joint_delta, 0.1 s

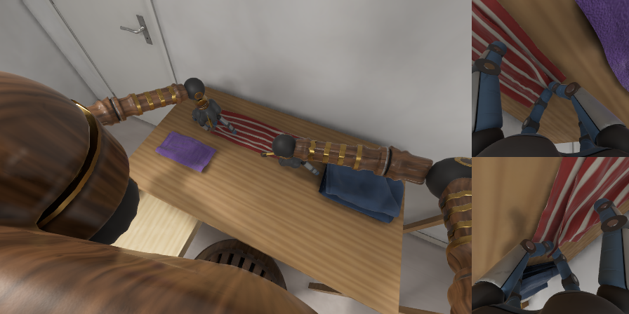R joints 20 70 -114 105 34 -90 120, 644 -8 807, 51 -20 -84, 78 -31 55, 0, tips 0 -4 176, 116 0 177, 0 10 180, -115 0 177. L joints 77 66 -106 104 58 -68 34, 647 422 800, 24 -7 -97, -97 -1 -24, 0, tips 0 8 180, 116 0 177, -3 -10 180, -115 0 177. Torso joints 367. Base. Head 26 59. Camera 98 32 1595, 46 22 -86, 43 -90 0

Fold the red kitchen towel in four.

R501499499504498496503500t500530475i501500500m500450454r500500500 L504500498505499499501500t500463470i500500500m502550453r500500500 B500500500 E500500
